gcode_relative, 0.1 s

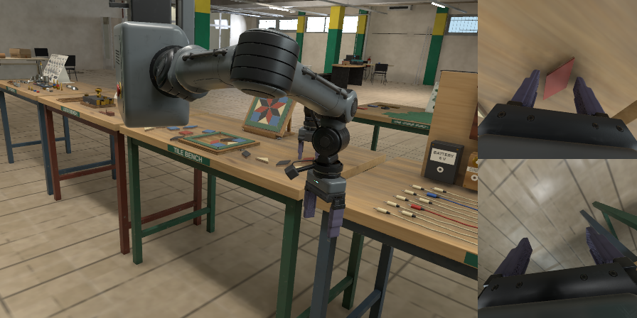R 332 -450 55, 0 0 -100, 0 100 0, 94. L 660 133 20, 0 0 -100, 73 -68 0, 59. Base. Camera -165 -1126 460, 36 88 -30, 93 -36 5

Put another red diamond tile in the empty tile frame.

T2 G91 G1 X0.0 Y0.0 Z0.0 A0.0 B0.0 C0.0 S19.3
